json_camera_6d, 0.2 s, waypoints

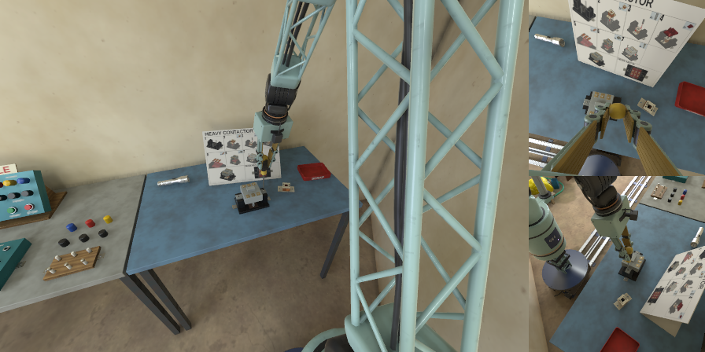R 1 -60 865, -14 61 78, 92 -21 33, 32. Base. Head -20 38. Camera 725, 0 -79 -61
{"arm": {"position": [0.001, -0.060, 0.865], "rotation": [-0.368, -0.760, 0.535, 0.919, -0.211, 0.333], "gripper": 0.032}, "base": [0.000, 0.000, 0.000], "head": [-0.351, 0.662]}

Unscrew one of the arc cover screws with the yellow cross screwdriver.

{"arm": {"position": [0.002, -0.059, 0.867], "rotation": [-0.543, -0.702, 0.461, 0.823, -0.334, 0.460], "gripper": 0.000}, "base": [0.000, 0.000, 0.000], "head": [-0.352, 0.662]}
